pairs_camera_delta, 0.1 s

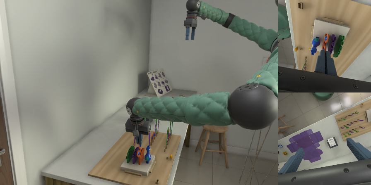R 341 -364 1454, -3 96 27, -49 22 -84, 110. L 2 241 1066, 7 84 53, -95 -11 29, 2. Camera 688, 3 -96 -26

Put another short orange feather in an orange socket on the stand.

R: position x=+0 y=+0 z=+0 rotation rx=+0.0 ry=+0.0 rz=+0.1 | L: position x=+1 y=+10 z=+7 grip=-2
